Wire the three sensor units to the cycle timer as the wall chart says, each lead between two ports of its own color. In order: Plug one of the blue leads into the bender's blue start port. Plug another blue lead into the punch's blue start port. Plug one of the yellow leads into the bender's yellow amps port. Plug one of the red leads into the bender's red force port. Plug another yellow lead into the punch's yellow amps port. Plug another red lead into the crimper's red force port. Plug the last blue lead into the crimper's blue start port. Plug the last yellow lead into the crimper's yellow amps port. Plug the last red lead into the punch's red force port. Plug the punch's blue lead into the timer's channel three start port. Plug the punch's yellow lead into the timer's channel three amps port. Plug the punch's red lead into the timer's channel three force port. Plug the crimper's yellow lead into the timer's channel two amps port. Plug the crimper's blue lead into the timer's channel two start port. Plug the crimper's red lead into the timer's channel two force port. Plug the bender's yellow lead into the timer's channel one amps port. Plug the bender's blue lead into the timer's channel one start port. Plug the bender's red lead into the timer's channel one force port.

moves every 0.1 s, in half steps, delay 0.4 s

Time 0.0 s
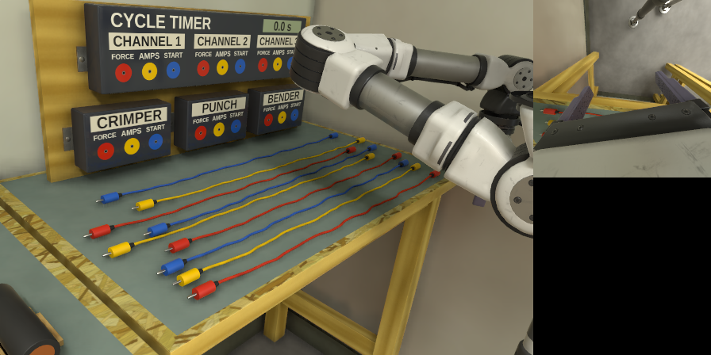C522 R618575449500600501465501406110e530516430

hold
B497497500
B491490500
B483480500
B476472500
B472467500
B472468500
B476472500
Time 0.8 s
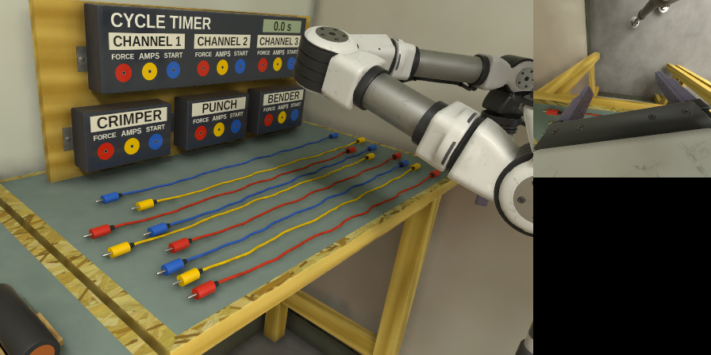C522 R621575451500600501465501406110e532516431

B483479500
B491489500
hold
hold
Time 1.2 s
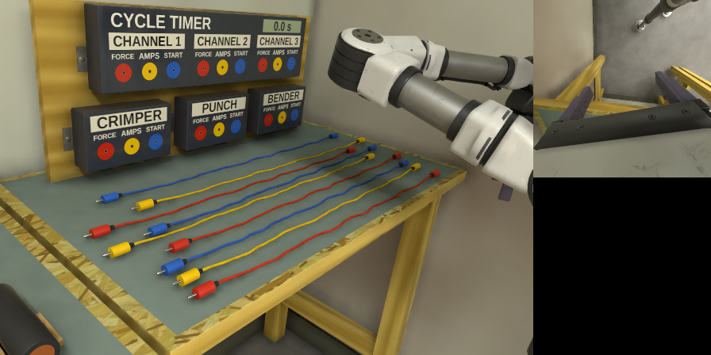C522 R637575460500600501465501406110e547516440

hold
hold
hold
hold
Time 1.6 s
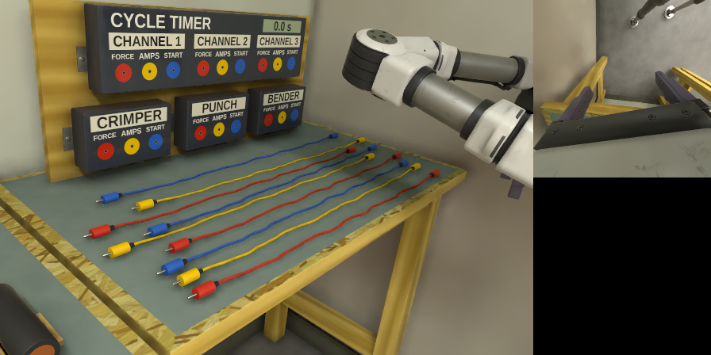C522 R642575462500600501465501406110e554516444

R497500503500498500460
R487500521498492493460
R477498541495482488460
R466498558495474482460
R461498569496470480500
